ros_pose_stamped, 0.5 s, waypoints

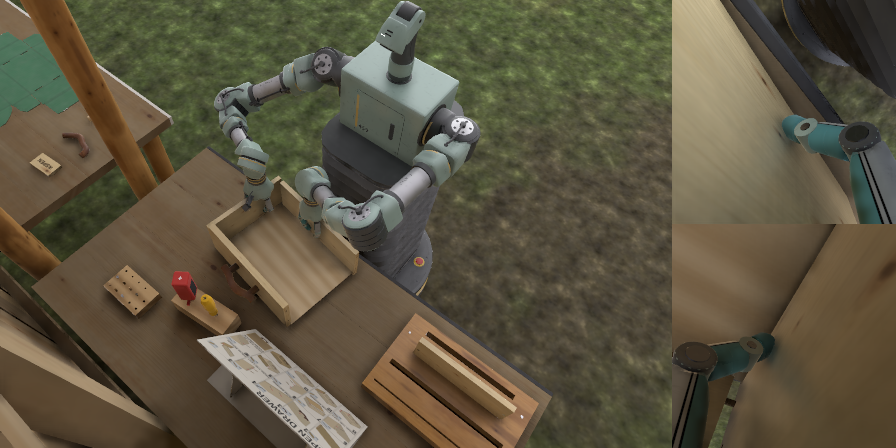R 374 -235 808, 1 1 -100, -15 -99 -1, 8, tips 0 -16 145, 5 9 141, -5 9 141. L 320 -47 816, -2 2 -100, -99 14 2, 22, tips 0 7 143, 12 -19 149, -22 -19 152. Base. Camera 913 487 2141, -41 -31 -86, -63 78 2
right_pose: {position: {x: 0.3738, y: -0.2351, z: 0.8084}, orientation: {x: -0.997, y: 0.077, z: -0.006, w: 0.005}}
right_gripper: {position: 0.0077}
right_thumb: {thumb_x: 0.0000, thumb_y: -0.0156, thumb_z: 0.1450}
right_index: {index_x: 0.0046, index_y: 0.0088, index_z: 0.1406}
right_middle: {middle_x: -0.0047, middle_y: 0.0089, middle_z: 0.1410}
left_pose: {position: {x: 0.3198, y: -0.0472, z: 0.8156}, orientation: {x: -0.655, y: 0.756, z: 0.015, w: 0.001}}
left_gripper: {position: 0.0224}
left_thumb: {thumb_x: 0.0000, thumb_y: 0.0066, thumb_z: 0.1433}
left_index: {index_x: 0.0121, index_y: -0.0185, index_z: 0.1495}
left_middle: {middle_x: -0.0220, middle_y: -0.0188, middle_z: 0.1517}
base: {forward: 0.0000, left: 0.0000, turn_left: 0.000}

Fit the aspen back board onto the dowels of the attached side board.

right_pose: {position: {x: 0.3713, y: -0.2341, z: 0.7932}, orientation: {x: -0.997, y: 0.080, z: -0.001, w: 0.000}}
right_gripper: {position: 0.0465}
right_thumb: {thumb_x: 0.0000, thumb_y: 0.0255, thumb_z: 0.1096}
right_index: {index_x: -0.0294, index_y: -0.0168, index_z: 0.0959}
right_middle: {middle_x: 0.0299, middle_y: -0.0169, middle_z: 0.0961}
left_pose: {position: {x: 0.3200, y: -0.0525, z: 0.8153}, orientation: {x: -0.655, y: 0.756, z: 0.012, w: 0.002}}
left_gripper: {position: 0.0040}
left_thumb: {thumb_x: 0.0000, thumb_y: -0.0096, thumb_z: 0.1341}
left_index: {index_x: 0.0057, index_y: -0.0019, index_z: 0.1441}
left_middle: {middle_x: -0.0152, middle_y: -0.0072, middle_z: 0.1490}
base: {forward: -0.0001, left: 0.0000, turn_left: 0.000}
